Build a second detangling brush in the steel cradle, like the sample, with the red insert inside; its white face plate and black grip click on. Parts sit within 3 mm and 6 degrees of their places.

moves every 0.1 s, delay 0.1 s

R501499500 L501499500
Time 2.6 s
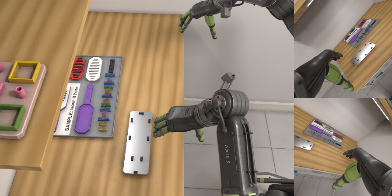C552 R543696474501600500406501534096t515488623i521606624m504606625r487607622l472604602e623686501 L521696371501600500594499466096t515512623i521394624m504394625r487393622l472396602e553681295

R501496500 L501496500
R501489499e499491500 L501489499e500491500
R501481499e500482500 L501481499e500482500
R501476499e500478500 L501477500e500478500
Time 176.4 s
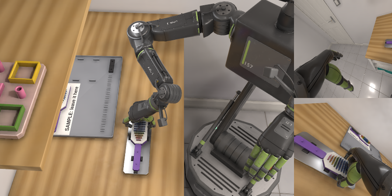C552 R491765420500600500400500506037t514511615i515581614m506545562r490543556l478542551e492713491 L570684347501600501570499572096t515512623i521394624m504394625r487393622l472396602e653670345

R500501501
hold
hold
hold
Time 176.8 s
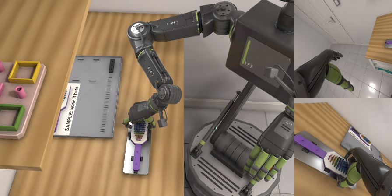C552 R491766420500600500400500506037t514511615i515581614m506545562r490543556l478542551e492713491 L570684347501600501570499572096t515512623i521394624m504394625r487393622l472396602e653670345

hold
Rt500504500i500496500
Rt500501500i500499500
Rt500498504i500502504
Ri500502504
R501499500
Rt500500501
hold
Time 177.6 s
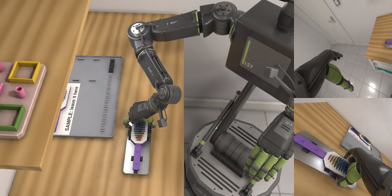C552 R491766420500600500400500506041t514509618i515584618m506545562r490543556l478542551e492713491 L570684347501600501570499572096t515512623i521394624m504394625r487393622l472396602e653670345

Rt500499500
R500497501
R500493502
R500491502i500501501m500499504r500499502l500499501
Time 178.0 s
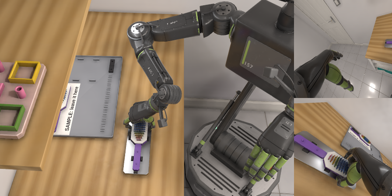C552 R491766420500600500400500506041t514508619i515584618m506545562r490543556l478542551e492713491 L570684347501600501570499572096t515512623i521394624m504394625r487393622l472396602e653670345

R501492501t501500499m500499506r500498506l500500503
R501494501i500501500m500500506r500499504l500499503
Ri500501500m500500506r500497504l501498506
R500499501m500500505r500498504
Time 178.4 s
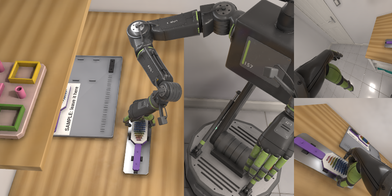C552 R491763420500600500400500506041t515508618i515585619m506544568r490542560l478541554e492712492 L570684347501600501570499572096t515512623i521394624m504394625r487393622l472396602e653670345

Rm500499504l500500503
Rr500500502l500500502
Rt500505493i500495493m500500502r500501502
hold
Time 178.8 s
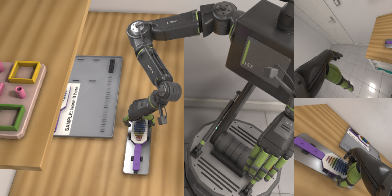C552 R491763420500600500400500506041t515508618i515585619m506543573r490540564l478540559e492712492 L570684347501600501570499572096t515512623i521394624m504394625r487393622l472396602e653670345

Rt500504493i500496493
Rt501504494i501496494
Rt500501500i500499500m500500499
Rt501504499i501496498m500500498r500500498l501500498
Rt500501499i500500499m500500499r500500501l501500500
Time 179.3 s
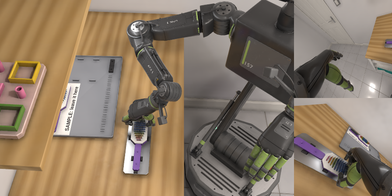C552 R491763420500600500400500506031t515515609i516578610m506544574r490540566l478539559e492712492 L570684347501600501570499572096t515512623i521394624m504394625r487393622l472396602e653670345

Rt501504498i501497498m500500499r500500499l500500499
Rt500500498i500501499m500500501r500500501l500500501
Rt500499499
R501500501
R501502501
R500504500
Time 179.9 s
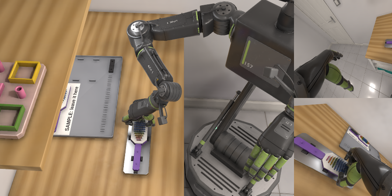C552 R491763420500600500400500506029t516517607i516577607m506544574r490540566l479539559e492712492 L570684347501600501570499572096t515512623i521394624m504394625r487393622l472396602e653670345

R500504500
R501504501
R501504501
R500504501
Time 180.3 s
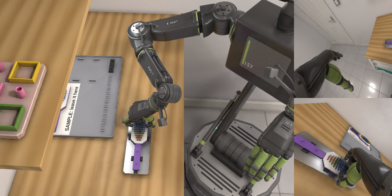C552 R491765420500600500400500506029t516517607i516577607m506544574r490540566l479539559e492713492 L570684347501600501570499572096t515512623i521394624m504394625r487393622l472396602e653670345

R500506501
R500508501e500500499
R500510501
R500512502i500500501
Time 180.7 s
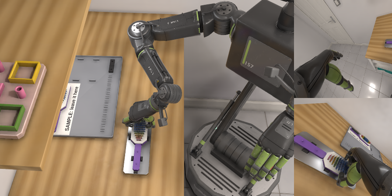C552 R491766420500600499400500506028t515517606i516577607m506544574r490540566l479539559e492713492 L571684347500600500570499572096t515512623i521394624m504394625r487393622l472396602e653670345

R500514502t502499500
R499515502t502499501
R499500501501500500500t502498501
Ri500499502
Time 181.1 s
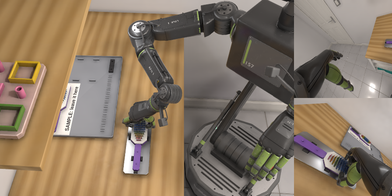C552 R492766420500600499400500506028t515518606i516578607m506544574r490540566l479539559e492713492 L571684348500600500570499572096t515512623i521394624m504394625r487393622l472396602e653670345

hold
Ri500500501
hold
hold
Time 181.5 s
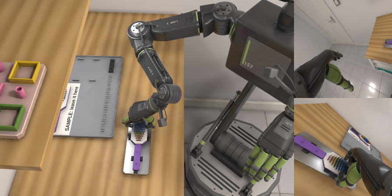C552 R491766420500600499400500506029t516516607i516577608m506544574r490540566l479539559e492713492 L570684347501600501570499572096t515512623i521394624m504394625r487393622l472396602e653670345

R501495502
R501488502t500501500i500501500
R500485501
R501488501i500500499
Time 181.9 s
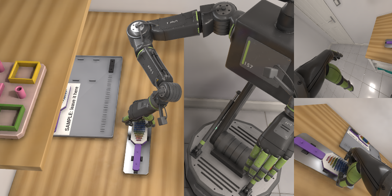C552 R491763420500600500400500506029t516517607i516577608m506544574r490540566l479539559e492712492 L570684347501600501570499572096t515512623i521394624m504394625r487393622l472396602e653670345

R501493501
hold
hold
hold
R500489502t500506499i500495500
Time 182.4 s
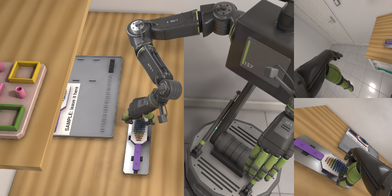C552 R491761420500600500400500506028t516517607i516577607m506544574r490540566l479539559e492711492 L570684347501600501570499572096t515512623i521394624m504394625r487393622l472396602e653670345

R499480505500498500500
R497479512500490500500i500495500
R495484519501481500500i500496500
R491489524500473500500
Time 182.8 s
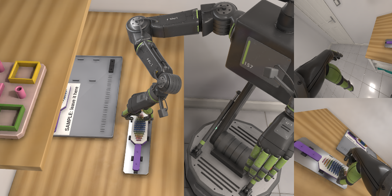C552 R490754422500600500400500499021t516522606i517572607m506544574r490540566l479539559e491708496 L570684347501600501570499572096t515512623i521394624m504394625r487393622l472396602e653670345

R490495528500469500500t500499500e509488563
R489499531500467500500t500499500i500497499e516488566
R489499532500467500500t501501500i500500501
R489499532500467500500i500498500
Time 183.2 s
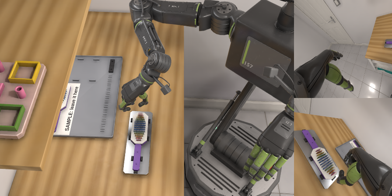C552 R486752434500600501410500456019t516522606i517569607m506544574r490540566l479539559e494703521 L570684347501600501570499572096t515512623i521394624m504394625r487393622l472396602e653670345

R489499531500467499500i500501500
R489500531500468499500i500501500
R489499530499468500500
R489498529499469500500
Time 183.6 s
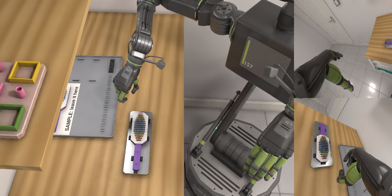C552 R480752448501600501442501418017t517524606i517569607m506544574r490540566l479539559e505699543 L570684347501600500570499572096t515512623i521394624m504394625r487393622l472396602e653670345

R489499529500470500500
R490500529500469500500
R490499529500468500500
R490498529500468501500
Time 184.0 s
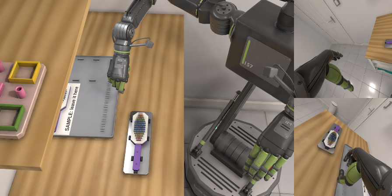C552 R475752460501600501485501401018t517524606i517569608m506544574r490540566l479539559e511697551 L570684348501600500570499572096t515512623i521394624m504394625r487393622l472396602e653670345

R490498530500467501500
R490499530500466500500
R490499530500466500500
R490499530501466500500
